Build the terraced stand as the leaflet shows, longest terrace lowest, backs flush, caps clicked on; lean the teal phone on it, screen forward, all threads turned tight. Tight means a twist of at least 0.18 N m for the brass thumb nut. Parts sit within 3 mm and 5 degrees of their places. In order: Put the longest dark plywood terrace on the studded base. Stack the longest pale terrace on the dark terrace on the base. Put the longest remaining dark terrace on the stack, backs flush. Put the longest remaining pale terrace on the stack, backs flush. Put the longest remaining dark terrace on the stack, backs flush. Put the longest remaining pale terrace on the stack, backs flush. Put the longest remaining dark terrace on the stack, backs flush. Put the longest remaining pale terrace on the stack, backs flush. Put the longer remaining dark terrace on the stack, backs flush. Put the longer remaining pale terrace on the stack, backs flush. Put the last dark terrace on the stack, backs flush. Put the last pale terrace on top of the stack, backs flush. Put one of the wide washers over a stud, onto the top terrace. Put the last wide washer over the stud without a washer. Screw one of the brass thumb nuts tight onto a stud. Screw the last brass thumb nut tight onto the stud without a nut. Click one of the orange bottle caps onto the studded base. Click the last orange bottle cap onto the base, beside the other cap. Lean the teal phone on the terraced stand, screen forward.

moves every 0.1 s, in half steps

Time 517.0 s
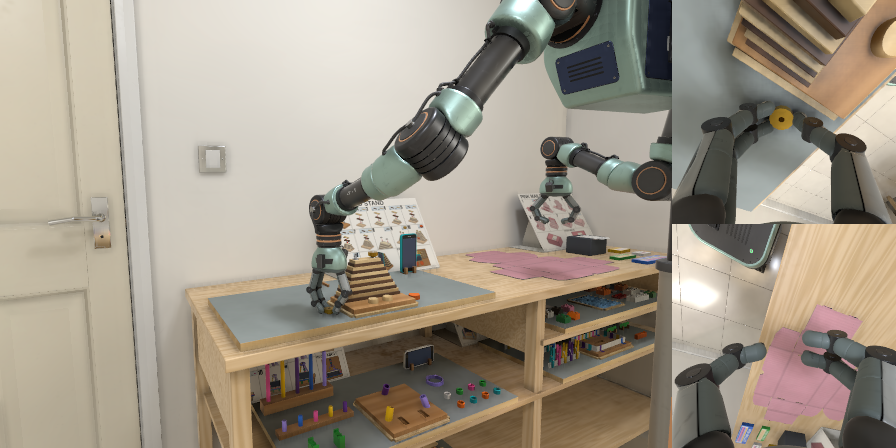C506 R672532555500600500424500566035t500474630i512526631m488525631e696499483 L495571479500600500584500445018t500517645i512482646m488482646e541482421

Li500510497
hold
L503488499502498501500
L503474499502490501500
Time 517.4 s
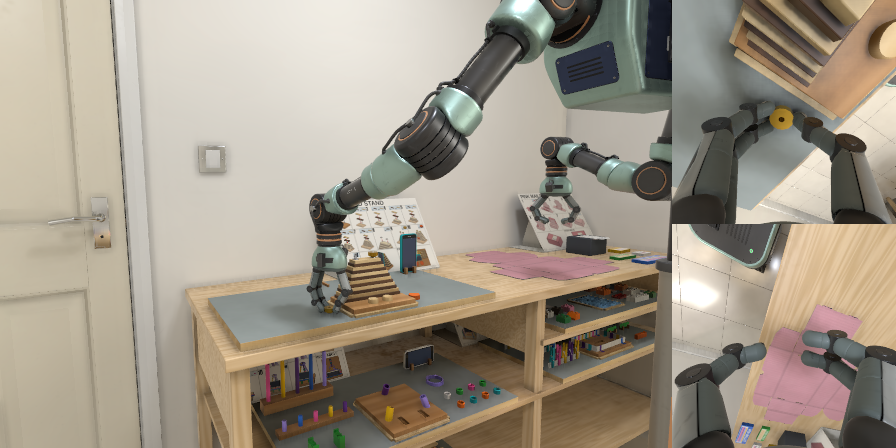C506 R672532555500600500424500566035t500474630i512526631m488525631e696499483 L495570479500600500585500447018t500517645i512482647m488482646e540481421

L502458501500472500500
L504448502500448500500
L508442506500432500500
L512442512500426500500
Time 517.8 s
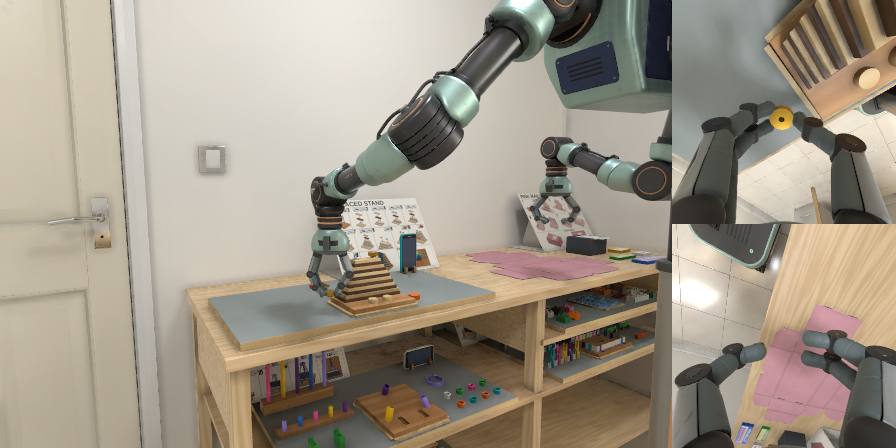C506 R672532555500600500424500566035t500474630i512526631m488525631e696499483 L496559480499600500599501484018t500517645i512482647m488482646e537477416

L515444516500424500500
L517448519500426500500
L521450525500424500500
L524454529500426500500
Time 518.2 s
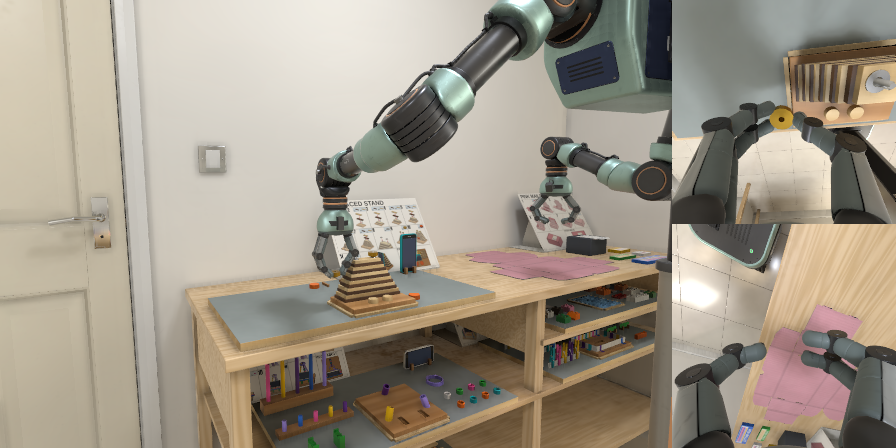C506 R672532555500600500424500566035t500474630i512526631m488525631e696499484 L500549485499600500593501538018t500517645i512482647m488482646e534474415

L526458530500426500500
L527462533500426500500
L528462535500424500500
L531464537500424500500
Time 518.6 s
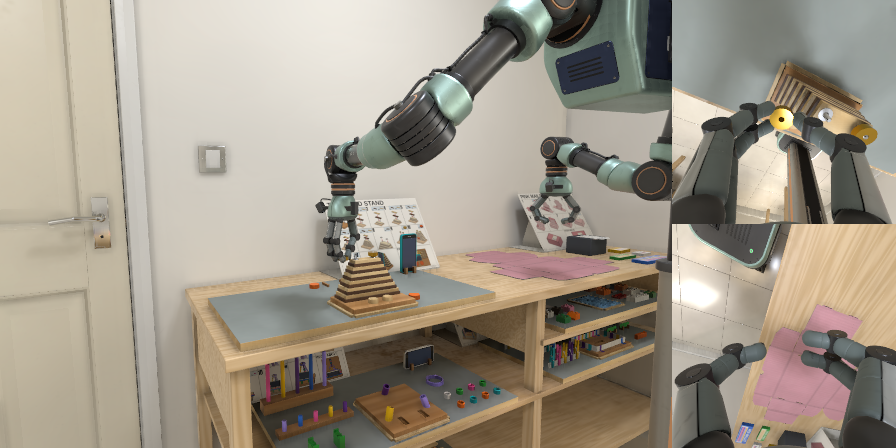C506 R672532555500600500424500566035t500474630i512526631m488525631e696499483 L505541493499600500559501580018t500517645i512482647m488482646e534475418

L531466537500424500500
L530468539500426500500
L529480536500428500500
L525498527500436500500
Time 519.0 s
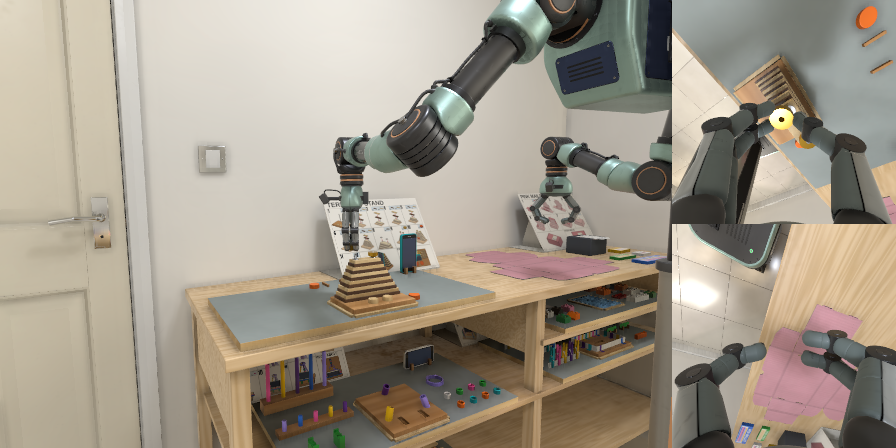C506 R672532555500600500424500566035t500474630i512526631m488525631e696499483 L511536501500600499511501599018t500517645i512482647m488482646e538480425

L516506517500454500500
L508504506500478500500
L503500499
hold
hold
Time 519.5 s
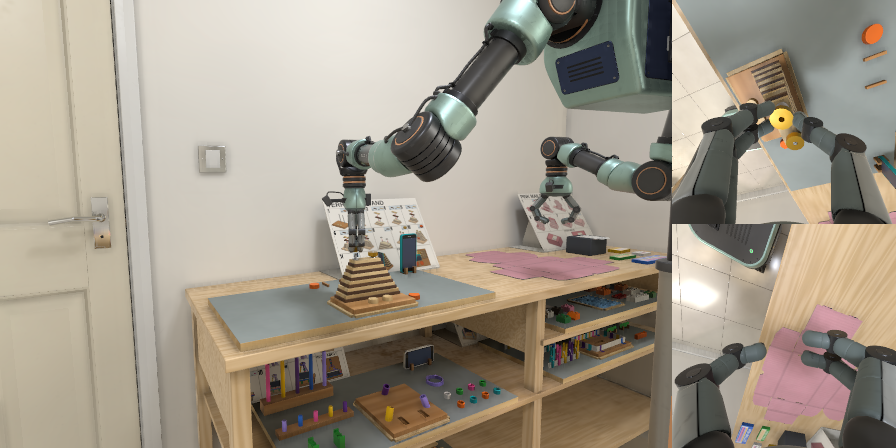C506 R672532555500600500424500566035t500474630i512526631m488525631e696499483 L512537502500600499495501600018t500517645i512482647m488482646e540482428

hold
L501500498502500501500
L501502498
L502506496
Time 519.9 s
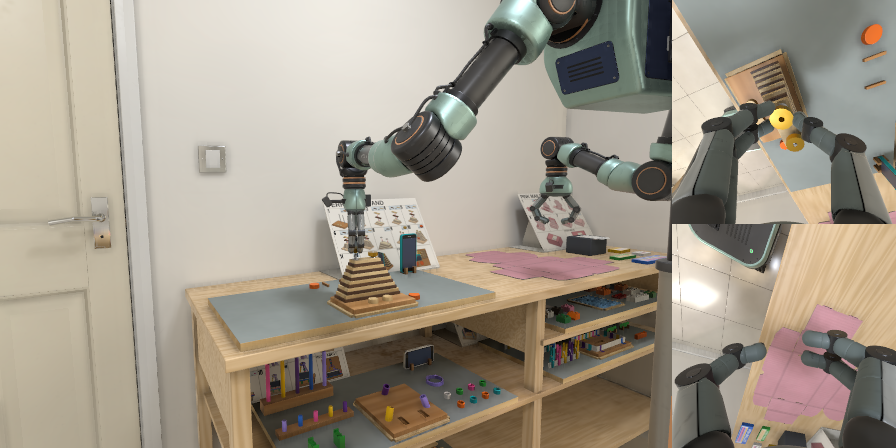C506 R672532555500600500424500566035t500474630i512526631m488525631e696499483 L512538502500600500495500600018t500517645i512482647m488482646e540482427

L504508497
L503508499
L503508499
L503508499
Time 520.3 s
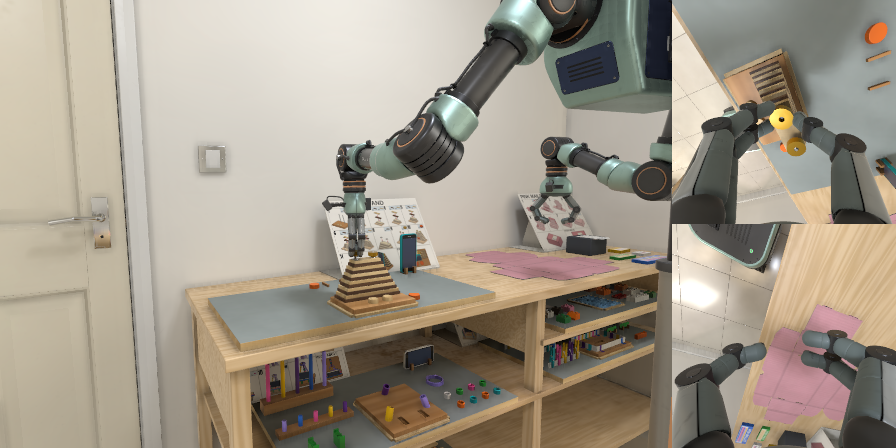C506 R672532555500600500424500566035t500474630i512526631m488525631e696499483 L512540502500600500495500600018t500517645i512482647m488482646e541483428

L503506499i500510496m500510496
hold
hold
L501500498502546501500t500488495i500511496
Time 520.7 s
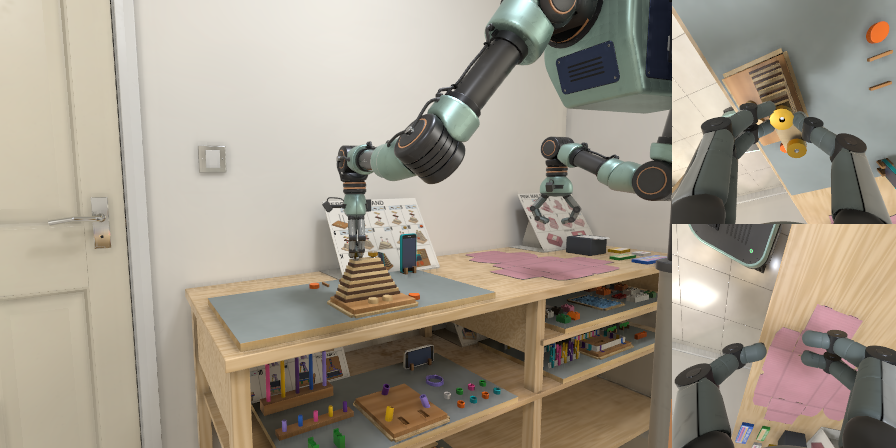C506 R672532555500600500424500566035t500474630i512526631m488525631e696499483 L512541502500600500499500600018t500517645i512483646m488483646e541483428

L501500498500592500500t500487495
L501498498500612500500m500510496
L500498500500614500500
L500498500500614500500
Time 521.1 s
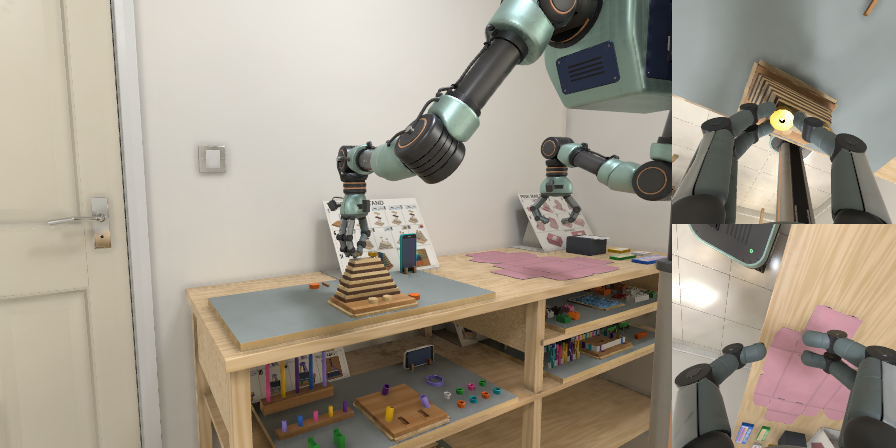C506 R672532555500600500424500566035t500474630i512526631m488525631e696499483 L512541502500600500572500570018t500517645i512483646m488483646e541483428

L500498500500612500500
L498498499500612500500
L498498499500616500500
L498498499500614500500
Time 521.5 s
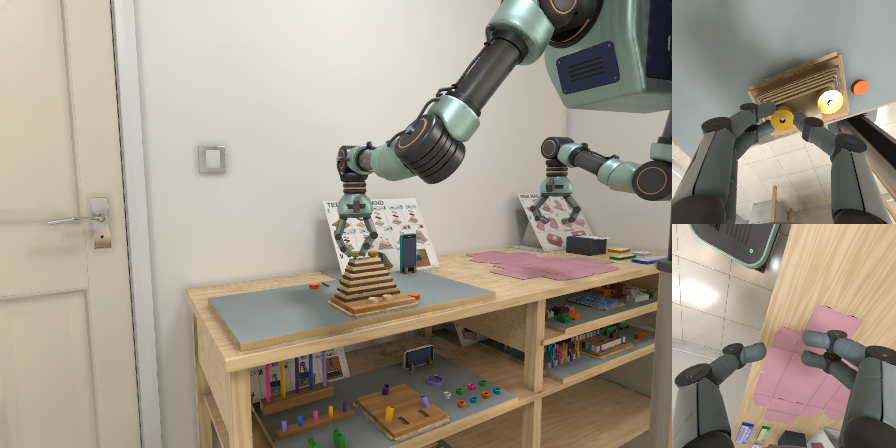C506 R672532555500600500424500566035t500474630i512526631m488525631e696499483 L512541502500600499600500495018t500518645i512483646m488483645e541483428

L500498500500612500500
L500498500503614499500
L499498502503614499500
L500498500500612500500
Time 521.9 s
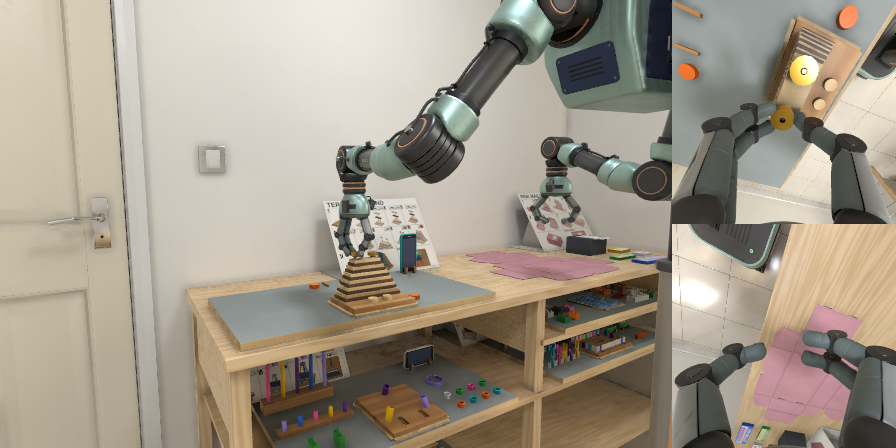C506 R672532554500600500424500566035t500474630i512526631m488525631e696499484 L512541502501600500563500423018t500518645i512483646m488483645e541483428

L500498500500612500500
L501498503500612500500
L501498503502614501500
L502498501502614501500
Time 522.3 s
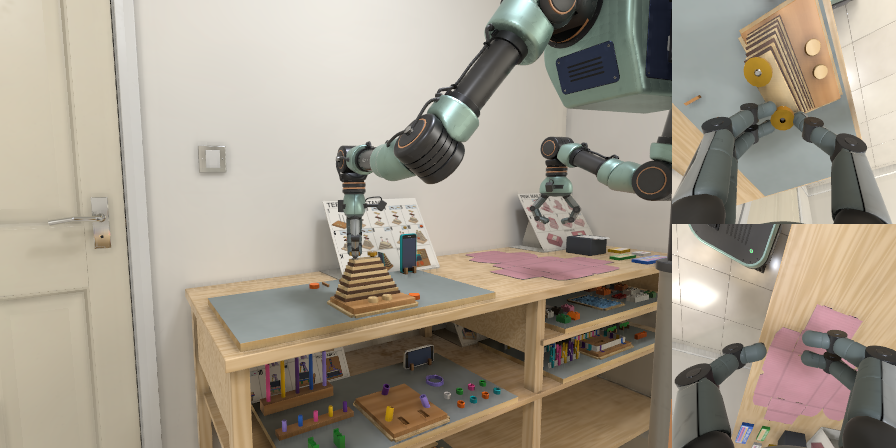C506 R672532555500600500424500566035t500474630i512526631m488525631e696499484 L512541502500600500486500401018t500518645i512484646m488483645e541483428

L502498501500614500500
L504498502500612500500
L503498504500614500500
L504498502502614501500
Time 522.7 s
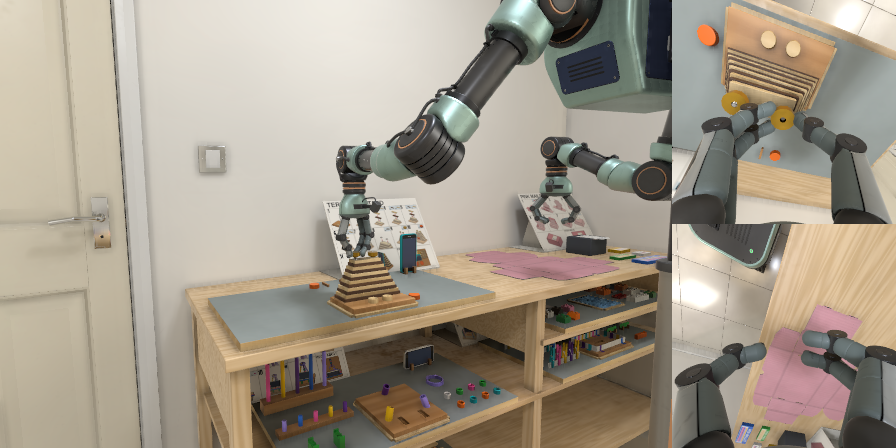C506 R672532555500600500424500566035t500474630i512526631m488525631e696499484 L512541502500600499418499443018t500518645i512484646m488483645e541483428

L504498502503616499500
L504498502501614498500
L503498504500612500500
L504498502500614500500
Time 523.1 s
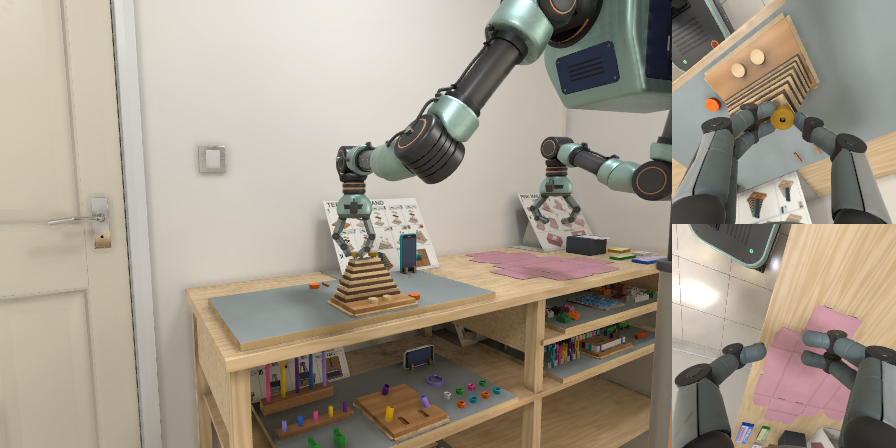C506 R672532555500600500424500566035t500474630i512526631m488525631e696499484 L512541502500600500403500523018t500518645i512483646m488483645e541483428

L504498502502612501500
L504498502502614501500m500508498
L504496502500608500500
L504498502500566500500
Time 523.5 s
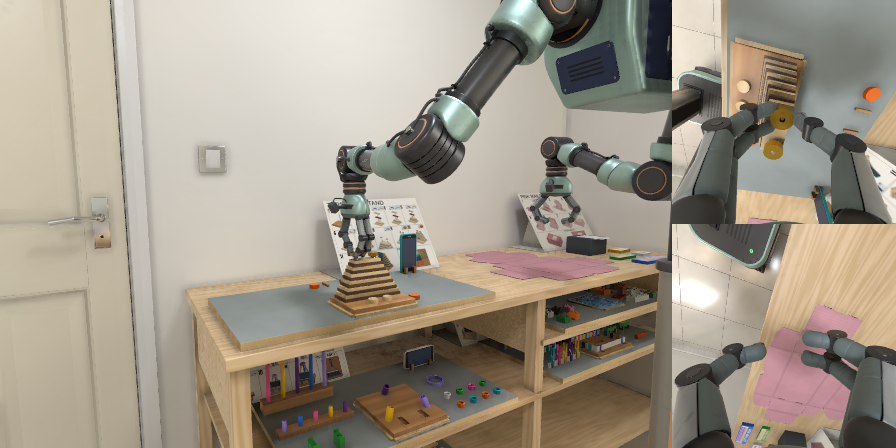C506 R672532555500600500424500566035t500474630i512526631m488525631e696499483 L512541502500600500446500584018t500518645i512483646m488483646e541483428

L504498500500526500500
hold
L503498499
Lt500490496i500508497m500507497
L503498499500498500500t500497499i500503499m500503499
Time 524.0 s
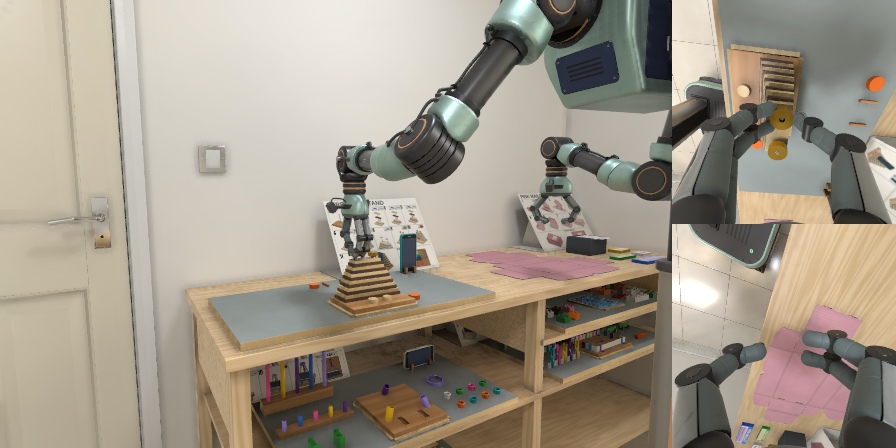C506 R672532555500600500424500566035t500474630i512526631m488525631e696499483 L512541502500600500450500586018t500518645i512482646m488482646e541483428

L503498499500490500500t500501500i500499500m500499500
L503498499500450500500t500502500i500498500m500498500
L503498499500410500500t500503500i500497500m500497500
L503498499500392500500t500503500i500497500m500496500
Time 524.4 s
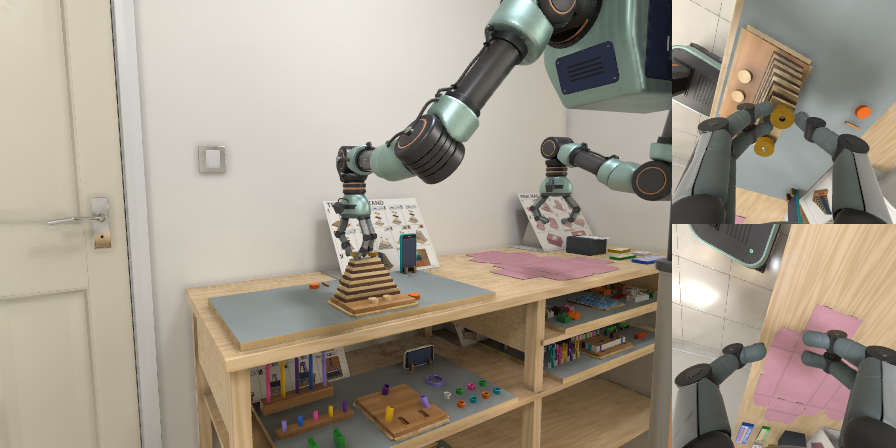C506 R672532555500600500424500566035t500474630i512526631m488525631e696499483 L512541502500600500417500556024t500521645i512480646m488480646e541483428

L503496499500388500500i500497500m500498500
L501496498500386500500t500503500i500498500m500498500
L501498498499386502500
L501498498499384502500i500499500
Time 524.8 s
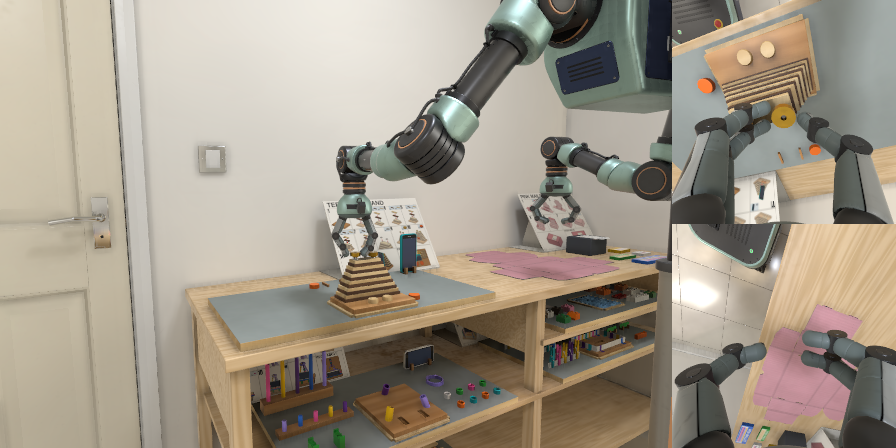C506 R672532555500600500424500566035t500474630i512526631m488525631e696499483 L512541502500600499403500476029t500524645i512477646m488477646e541483428

L503498499500384500500
L503498499502388501500
L503498499500388500500
L502496496500386500500
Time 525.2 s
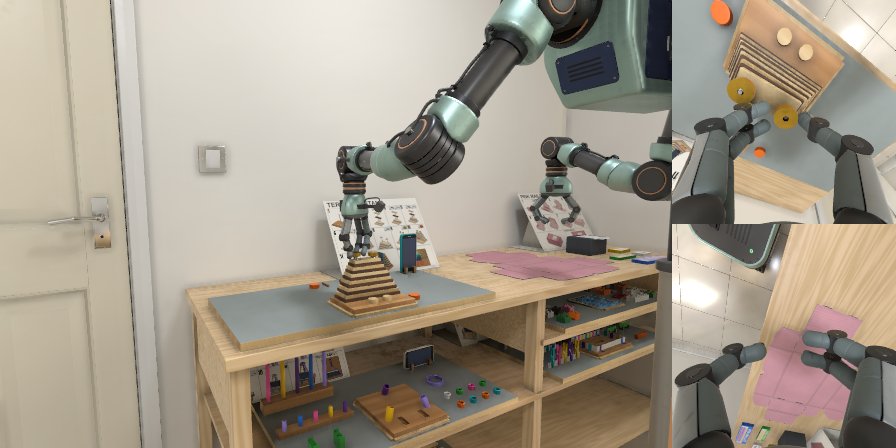C506 R672532555500600500424500566035t500474630i512526631m488525631e696499483 L512541502500600500452500412030t500524645i512477646m488477646e542483428

L501496498500386500500
L501498498500386500500
L503498499500386500500
L503498499500384500500
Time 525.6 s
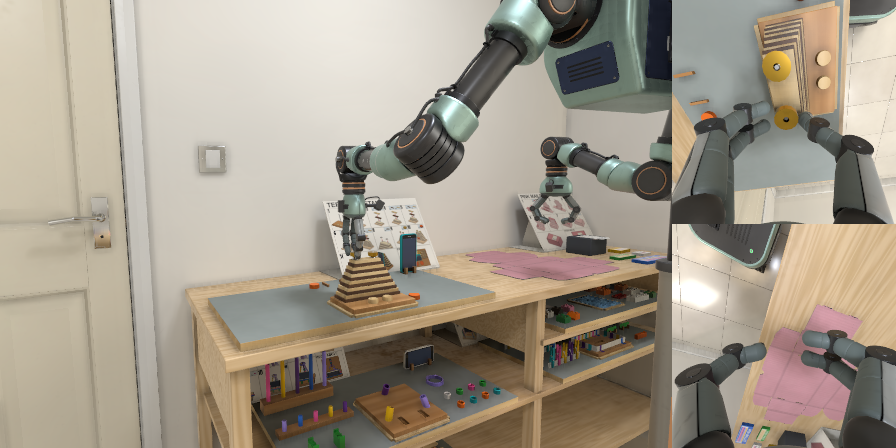C506 R672532555500600500424500566035t500474630i512526631m488525631e696499483 L512541502500600500533499406030t500524645i512477646m488477646e541483428

L503498499500388500500
L503498499500386500500
L503496499499386502500
L502498496499386502500
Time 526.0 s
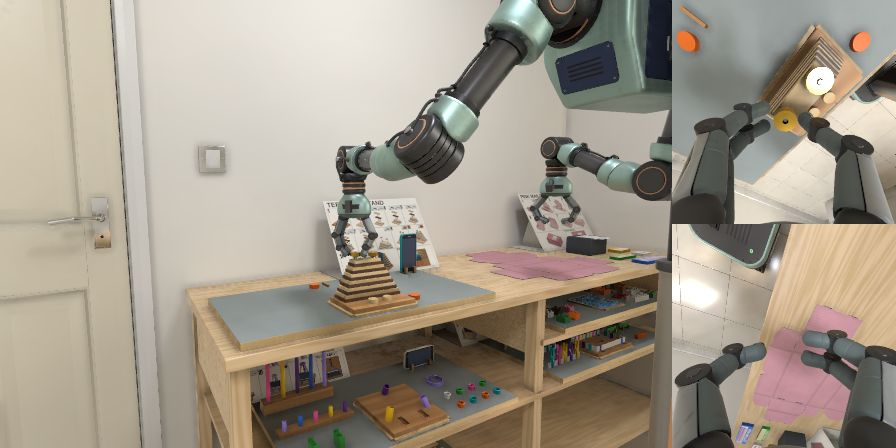C506 R672532555500600500424500566035t500474630i512526631m488525631e696499483 L512541502500600500592500462030t500524645i512477646m488477646e541483428

L503498499500388500500
L503498499500386500500
L501496498500386500500
L502498496500386500500
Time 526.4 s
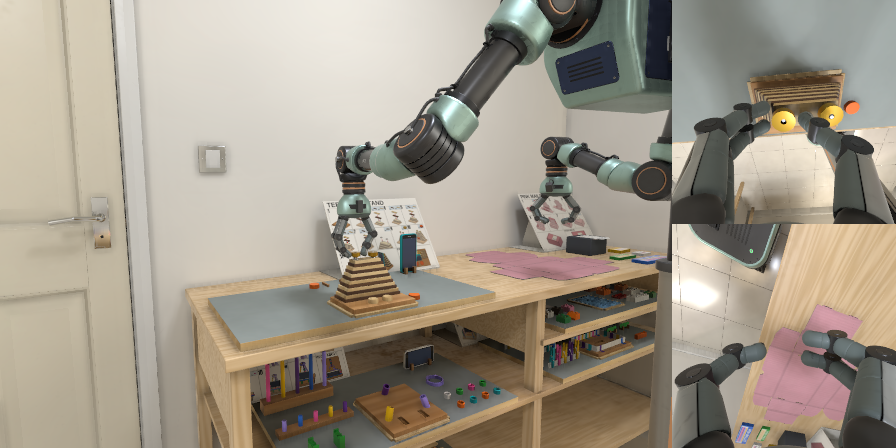C506 R672532555500600500424500566035t500474630i512526631m488525631e696499483 L512541502501600500591499542030t500524645i512477646m488477646e541483428

L503498499500386500500
L503498499499386502500
L503496499499386502500
L503496499500384500500
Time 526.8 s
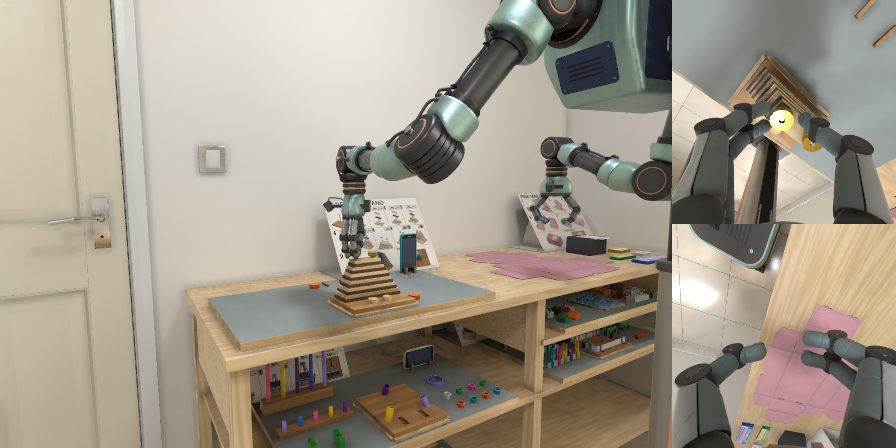C506 R672532555500600500424500566035t500474630i512526631m488525631e696499483 L512541502500600500529500596030t500524645i512477646m488477646e541483428

L501498498500392500500
L501498498500434500500
L503498499500474500500
hold
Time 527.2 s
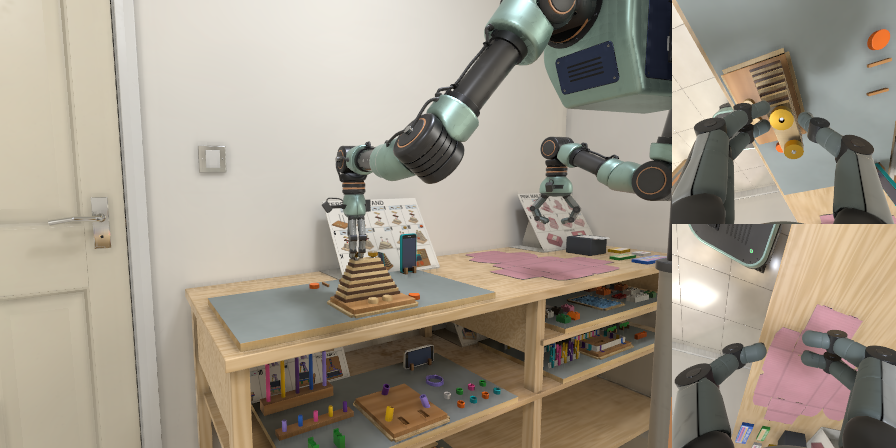C506 R672532555500600500424500566035t500474630i512526631m488525631e696499483 L512541502501600500489500599030t500524645i512477646m488477646e541483428

hold
L504498495t500496500i500504500m500503500
Lt500495500
L503498495501504503500i500504500m500503500
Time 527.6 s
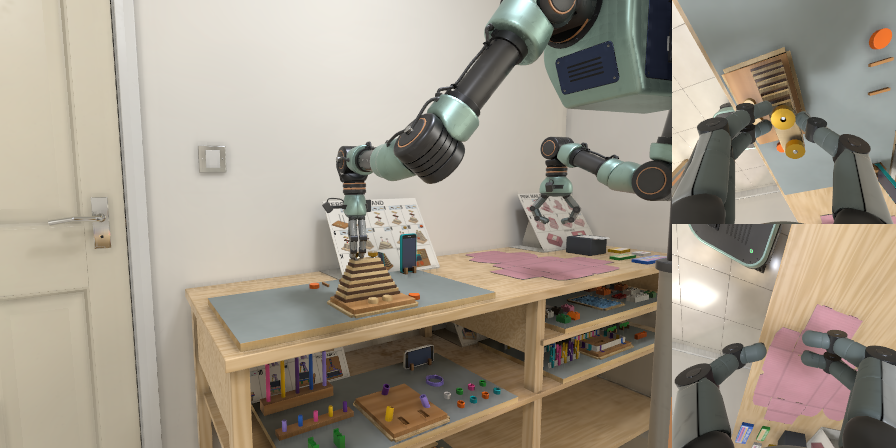C506 R672532555500600500424500566035t500474630i512526631m488525631e696499483 L512541502500600500489500599024t500521645i512480646m488479646e541483427

L502496496502510501500t500495500i500504500m500504500
L501498498500520500500t500501500i500504500m500503501
L501498498500532500500t500501500i500504501m500503501
L504498497500564500500i500501500m500504500
